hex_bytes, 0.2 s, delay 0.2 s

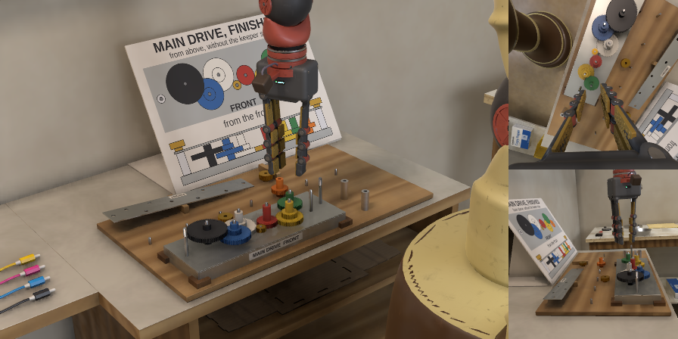R 38 605 1310, 0 100 0, -88 0 48, 31. Camera 732, -1 43 90, 100 3 0

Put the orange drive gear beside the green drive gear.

7338347FE8137EF366C32
